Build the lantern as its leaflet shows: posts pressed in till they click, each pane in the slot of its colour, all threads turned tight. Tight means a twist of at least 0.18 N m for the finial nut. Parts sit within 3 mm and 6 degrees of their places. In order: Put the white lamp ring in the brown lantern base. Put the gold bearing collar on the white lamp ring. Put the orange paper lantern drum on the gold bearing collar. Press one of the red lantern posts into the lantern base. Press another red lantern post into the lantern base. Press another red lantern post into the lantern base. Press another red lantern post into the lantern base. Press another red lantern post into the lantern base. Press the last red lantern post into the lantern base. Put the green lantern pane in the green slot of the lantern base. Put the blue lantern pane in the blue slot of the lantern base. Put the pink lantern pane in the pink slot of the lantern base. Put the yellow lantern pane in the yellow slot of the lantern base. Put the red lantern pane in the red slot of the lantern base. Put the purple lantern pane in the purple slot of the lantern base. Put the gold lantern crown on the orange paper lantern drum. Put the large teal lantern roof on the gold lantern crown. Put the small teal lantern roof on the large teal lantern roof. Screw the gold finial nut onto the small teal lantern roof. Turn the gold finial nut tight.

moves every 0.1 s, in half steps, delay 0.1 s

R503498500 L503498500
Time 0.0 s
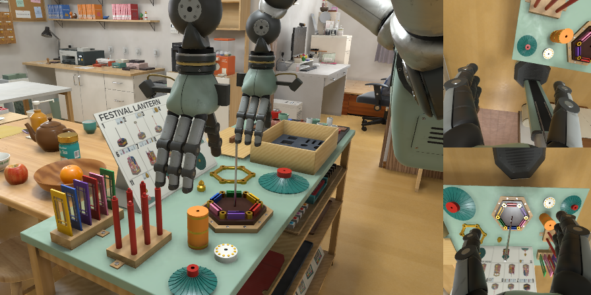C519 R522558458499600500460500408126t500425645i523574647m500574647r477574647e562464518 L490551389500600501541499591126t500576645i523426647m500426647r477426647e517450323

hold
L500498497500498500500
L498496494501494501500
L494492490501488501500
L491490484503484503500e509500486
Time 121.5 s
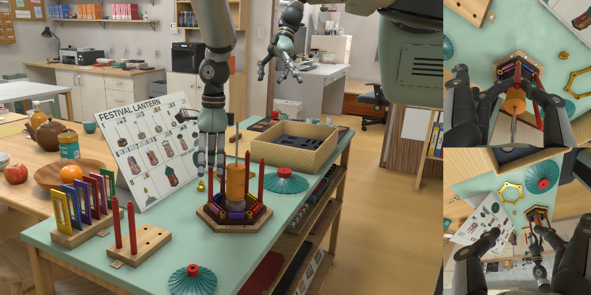C519 R541542564467587463575500434059t500461645i523602630m500537646r477602629e635472564 L494584473498600497500503600007t500513643i523413641m500489646r477422645e489471414

L503492497
hold
hold
hold
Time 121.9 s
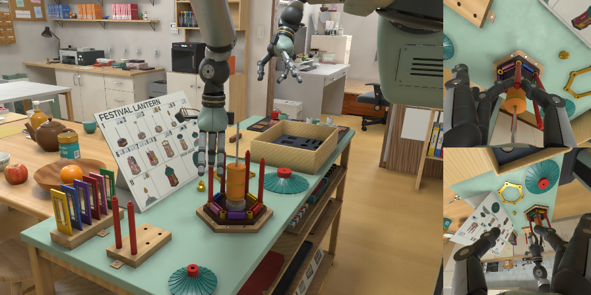C519 R541541564467587463575500434059t500461645i523602630m500537646r477602629e635472564 L494584473498600496500504600007t500514644i523413641m500489646r477422645e489471414

L500496497t500480490m500531482
L500498497t500493497m500511495
Lt500501500m500500501
Lm500500499
L503498497t500501500m500500499
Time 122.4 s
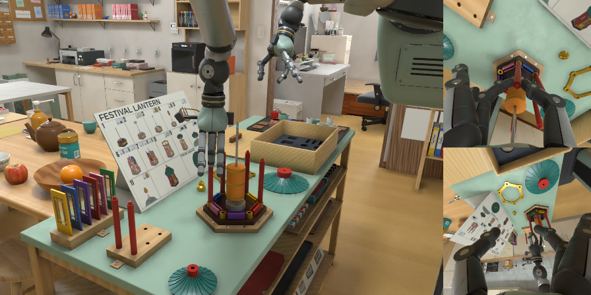C519 R541541564467587463575500434059t500461645i523602630m500537646r477602629e635472564 L494584473498600497500503600009t500515644i523413641m500488646r477422645e489471414

Lm500500499
Lt500503500m500498500
Lt500504500m500497500
hold
Lt500502500i500496497m500497500r500493497
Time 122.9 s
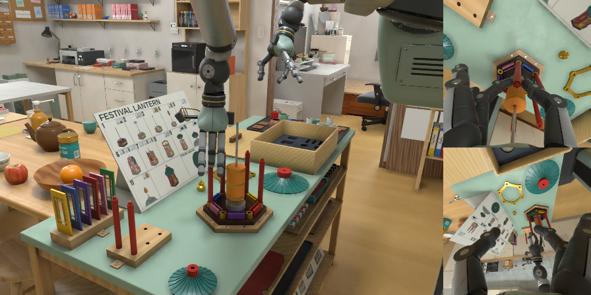C519 R541541564467587463575500434059t500461645i523602630m500537646r477602629e635472564 L494584474498600497500503600015t500517644i523413641m500485646r477422645e489471414

L500494497i500492494r500486492
L500488497i500492494m500498500r500486492
L501478496t500501501i500490492r500487491
L500468494t500502501i500491493m500498500r500488491
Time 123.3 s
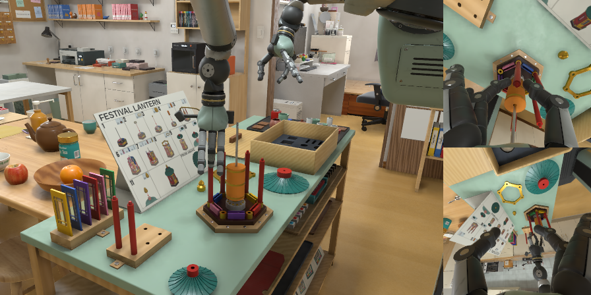C519 R541542564467587463575500434059t500461645i523602630m500537646r477602629e635472564 L494583474498600497500503600019t500519644i523407637m500482646r477412640e489470413

L494458489501498499500i500493494m500499500r500490492
L483454477501494499500
L465470453500486500500r500496497
L447490431500480500500
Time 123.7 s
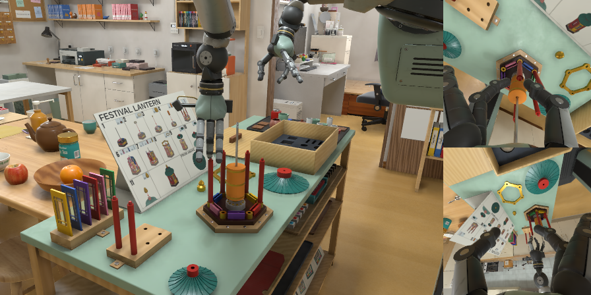C519 R541542564467587463575500434059t500461645i523602630m500537646r477602629e635472564 L493574471498600497498503600022t500521645i523399630m500481646r477400631e488465409

L433500414501476499500i500499499
L422502403503472500500e474498410
L418502398503470500500e480498407
L418500396503470500500e486502407
